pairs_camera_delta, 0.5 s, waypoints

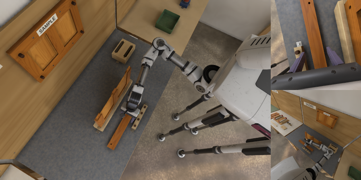R -55 185 1083, -24 62 74, -88 -46 10, 66. Base. Camera 1143, 9 -37 -92

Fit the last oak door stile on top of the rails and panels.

position x=-15 y=+33 z=+41 rotation rx=+0.3 ry=+0.0 rz=+0.1 | base forward=+0 left=+0 turn_left=+0.0
